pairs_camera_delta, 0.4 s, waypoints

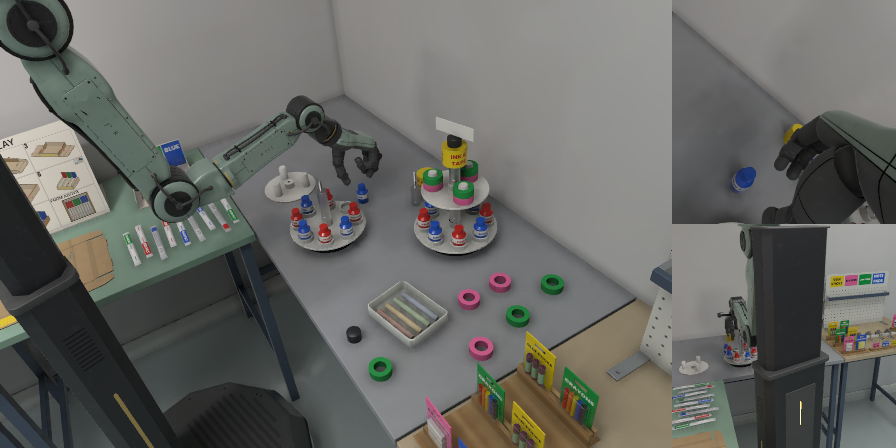R 55 -130 1404, 14 78 61, 84 -42 35, 44, tips 19 25 148, 31 88 150, 8 88 150, -13 48 79. Base. Camera 893, -14 -77 -62

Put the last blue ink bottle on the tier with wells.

position x=+11 y=+1 z=+52 rotation rx=+0.1 ry=-1.1 rz=-1.4 grip=+1 thumb thumb_x=+0 thumb_y=+0 thumb_z=+0 middle middle_x=+0 middle_y=+0 middle_z=-1 ring ring_x=+0 ring_y=+0 ring_z=+0 | base forward=+0 left=+0 turn_left=+0.0
